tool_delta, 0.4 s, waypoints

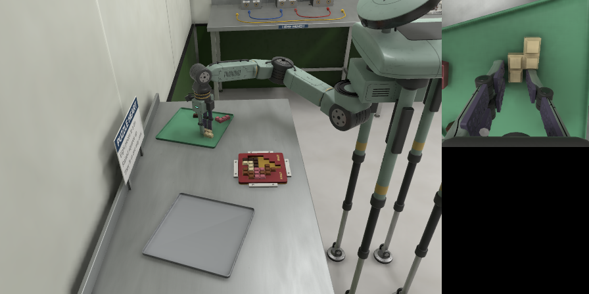R -108 834 1324, 0 100 0, -54 -1 -84, 29. Base. Camera 1712, -3 58 82, 100 5 0

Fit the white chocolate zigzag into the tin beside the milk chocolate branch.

R500500500500500500487
